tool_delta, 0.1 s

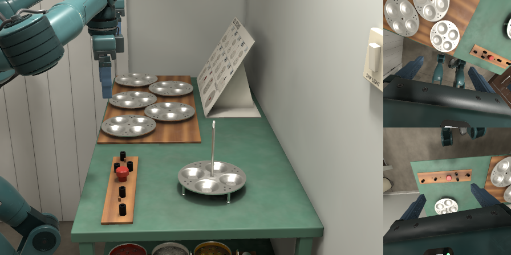R -193 362 1082, 0 100 0, -22 0 98, 110. L -211 327 1389, 0 100 0, 22 0 -98, 110. Base. Camera 628, 1 40 92, 100 -2 0

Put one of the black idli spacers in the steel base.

R501500499500500500500 L499500500500500500500 B508492507
